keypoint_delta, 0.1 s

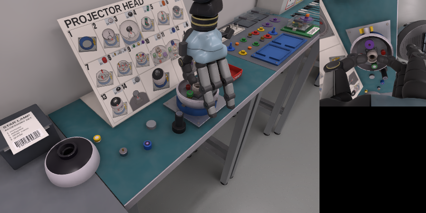R 95 372 502, 0 100 0, 50 0 -87, 22, tips 0 -25 157, 30 99 175, 0 20 160, -30 98 176. Camera 439, -3 66 75, 100 4 0

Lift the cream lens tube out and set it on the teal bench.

R500500499508500487493500513t500521489i500499501m500469479r500509494
